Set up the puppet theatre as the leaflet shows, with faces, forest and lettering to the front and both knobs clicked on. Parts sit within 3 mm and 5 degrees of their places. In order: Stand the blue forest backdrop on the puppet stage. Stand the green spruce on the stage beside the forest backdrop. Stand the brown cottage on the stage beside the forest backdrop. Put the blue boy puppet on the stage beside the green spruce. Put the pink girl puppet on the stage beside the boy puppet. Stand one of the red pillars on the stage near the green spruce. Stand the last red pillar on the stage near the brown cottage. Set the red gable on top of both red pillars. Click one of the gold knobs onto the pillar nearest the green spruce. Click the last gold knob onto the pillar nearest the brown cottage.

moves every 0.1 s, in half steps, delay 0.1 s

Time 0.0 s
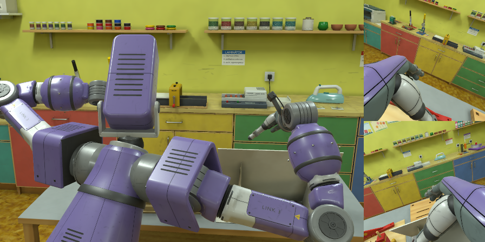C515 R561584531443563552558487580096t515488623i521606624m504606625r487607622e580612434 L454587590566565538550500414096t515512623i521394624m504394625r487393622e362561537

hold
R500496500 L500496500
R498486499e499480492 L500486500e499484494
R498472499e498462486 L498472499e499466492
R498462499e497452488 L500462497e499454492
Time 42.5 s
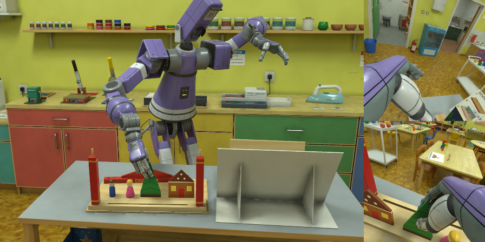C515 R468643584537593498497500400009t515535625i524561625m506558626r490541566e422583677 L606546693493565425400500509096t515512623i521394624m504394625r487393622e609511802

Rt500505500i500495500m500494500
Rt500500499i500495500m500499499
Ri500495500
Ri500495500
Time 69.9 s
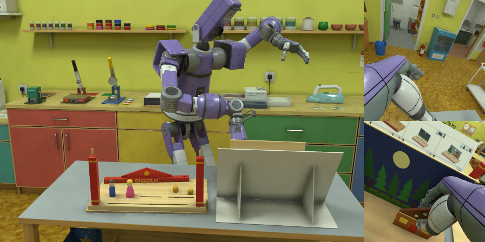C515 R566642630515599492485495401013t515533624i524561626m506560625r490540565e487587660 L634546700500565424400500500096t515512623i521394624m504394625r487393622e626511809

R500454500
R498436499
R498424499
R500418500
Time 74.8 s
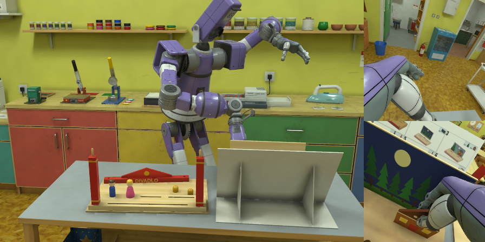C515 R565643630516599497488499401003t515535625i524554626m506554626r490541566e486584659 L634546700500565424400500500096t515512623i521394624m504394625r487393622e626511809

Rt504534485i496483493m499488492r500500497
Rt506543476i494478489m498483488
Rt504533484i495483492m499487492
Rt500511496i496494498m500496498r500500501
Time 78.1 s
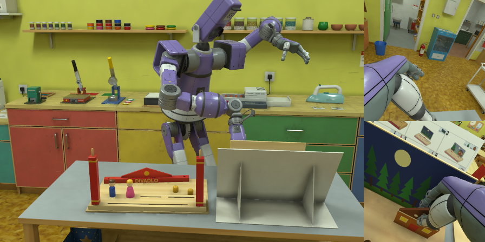C515 R565643630516599497488499401003t515538625i524557626m506556626r490541566e486584659 L634546700500565424400500500096t515512623i521394624m504394625r487393622e626511809

Rt502520492i498493497m499492495r500500499
Rt504534484i496487494m499484492r500500497
Rt506543475i495480490m498479488
Rt503522491i498490496m499489495r500500499
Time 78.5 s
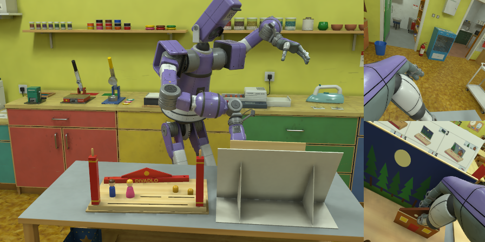C515 R565643630516599497488499401001t515540625i524556625m506556625r490541565e486584659 L634546700500565424400500500096t515512623i521394624m504394625r487393622e626511809

Rt500498500i501500500m498500500r500500502
Rt500497500i499502500m499501500
Rt500497500i500502500m500502500
Rt500498500i500503500m500503500
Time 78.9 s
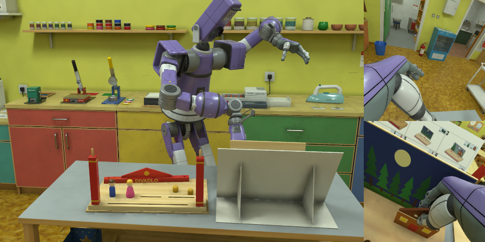C515 R565643630516599497488499401004t515538625i524556626m506556626r490541565e486584659 L634546700500565424400500500096t515512623i521394624m504394625r487393622e626511809

Rt500498500i500503500m500503500
Rt500495500i500504500m500504500
Rt500496500i500502500m500502500
hold
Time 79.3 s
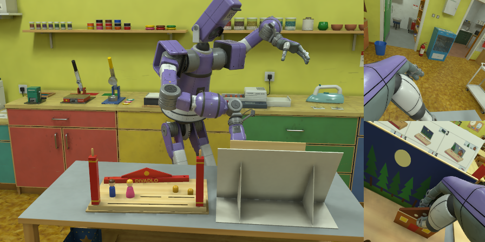C515 R565643630516599497488499401010t515535625i524560625m506560626r490541566e486584659 L634546700500565424400500500096t515512623i521394624m504394625r487393622e626511809

Rt500500499
Ri499500500
hold
hold
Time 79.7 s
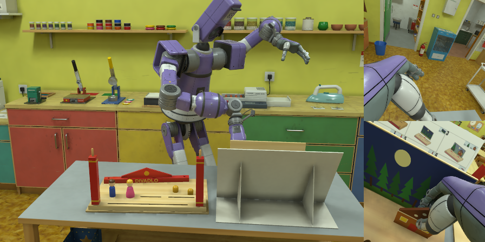C515 R565643630516599497488499401013t515533624i524561625m506561626r490541566e486584659 L634546700500565424400500500096t515512623i521394624m504394625r487393622e626511809

hold
Rt500495501i500504500m500504500
hold
Rt500496500
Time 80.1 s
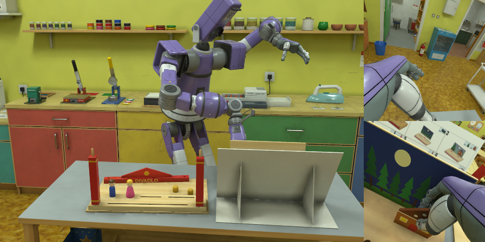C515 R565643630516599497488499401014t515533624i523562625m506562626r490541566e486584659 L634546700500565424400500500096t515512623i521394624m504394625r487393622e626511809

hold
hold
hold
hold
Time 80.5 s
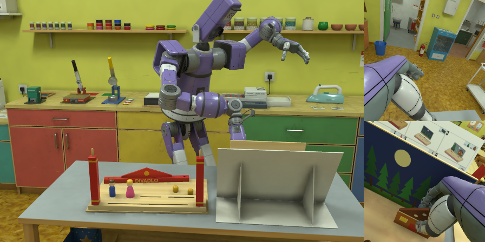C515 R565643630516599497488499401021t515529624i523565625m506565626r490541566e486584659 L634546700500565424400500500096t515512623i521394624m504394625r487393622e626511809

hold
R500494500
R500484500
R500468500
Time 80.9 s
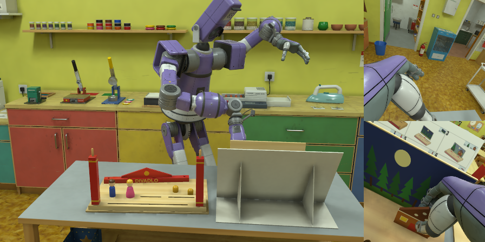C515 R565643630516599497488499401021t515529624i523565625m506565626r490541566e486584659 L634546700500565424400500500096t515512623i521394624m504394625r487393622e626511809

R500454500
R500438500
R500426500
R500420500
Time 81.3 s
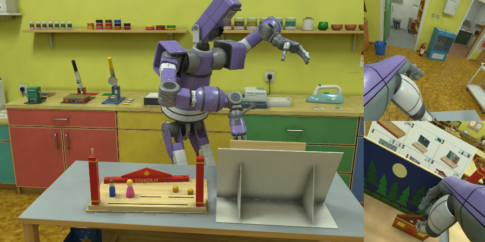C515 R565633630517599497488499401021t515529624i523565625m506565626r490541566e485580657 L634546700500565424400500500096t515512623i521394624m504394625r487393622e626511809

R500422500
R500438500
R500462500
R501480498
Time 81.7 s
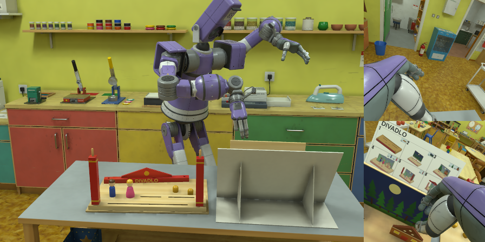C515 R565617630516599497488499401021t515529624i523565625m506565626r490541566e485573655 L634546700500565424400500500096t515512623i521394624m504394625r487393622e626511809

hold
R500500500
hold
hold
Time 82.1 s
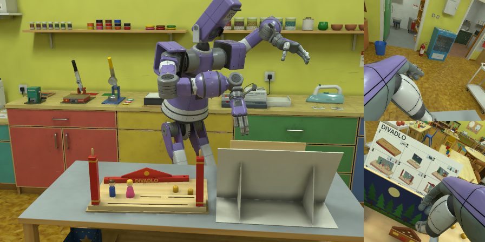C515 R565614630516599497488499401021t515529624i523565625m506565626r490541566e485571655 L634546700500565424400500500096t515512623i521394624m504394625r487393622e626511809

hold
hold
R499502494501500498500t500498500i500502500m500502500
R498502486501500496500
R496502478499500494500
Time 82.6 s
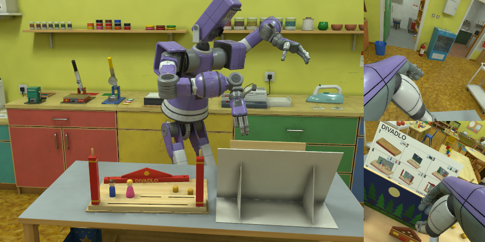C515 R565614629517599498488500401022t515528624i523565625m506565626r490541566e485571655 L634546700500565424400500500096t515512623i521394624m504394625r487393622e626511809

R495502472499500492500
R494502467499498492500
R493502465499498492500
R493504465500500490500
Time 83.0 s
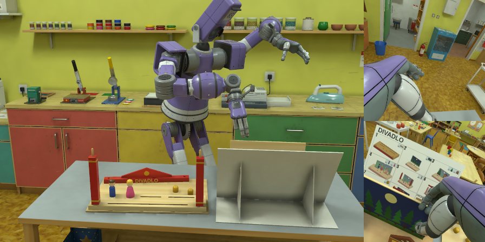C515 R565615623522598497489500401025t515527624i523567625m506567626r490541566e481572655 L634546700500565424400500500096t515512623i521394624m504394625r487393622e626511809

R494506467498500489500
R496512475499500492500
R497520483
R500526493500500497500
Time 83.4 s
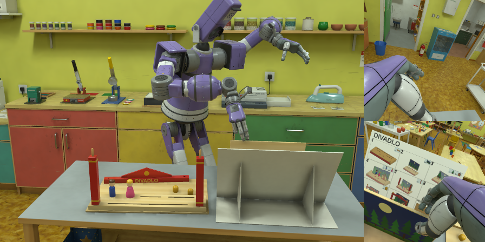C515 R564616616529596497489500401025t515527624i523567625m506567626r490541566e478573655 L634546700500565424400500500096t515512623i521394624m504394625r487393622e626511809

R500526500
R499520504
R501512508
R503504510
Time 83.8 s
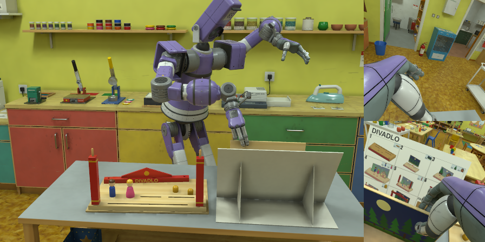C515 R564621615530595497489500401025t515527624i523567625m506567626r490541566e477575656 L634546700500565424400500500096t515512623i521394624m504394625r487393622e626511809

R500500507
hold
hold
R502500501t500502500i500497500m500496500
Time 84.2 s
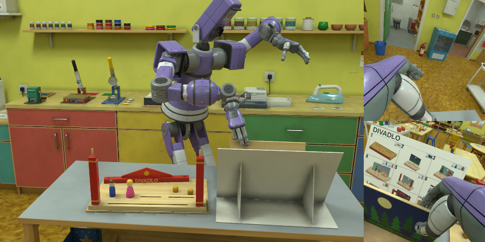C515 R564622617530595497489500401025t515527624i523567625m506567626r490541566e477575656 L634546700500565424400500500096t515512623i521394624m504394625r487393622e626511809

Rt500505500i500495500m500494500
Ri500495500
Ri500495500m500494500
Rt500503501i500495500m500494500
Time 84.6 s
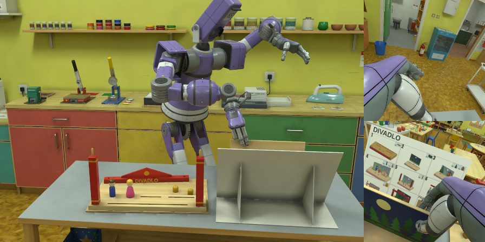C515 R564622617530595497489500401016t515531624i523562626m506561626r490541566e477575656 L634546700500565424400500500096t515512623i521394624m504394625r487393622e626511809

Rt500503501i500495500m500494500
Rt500504500i500494500m500494499
Rt500506500i500494500m500494500
Rt500507500i500494500m500495500
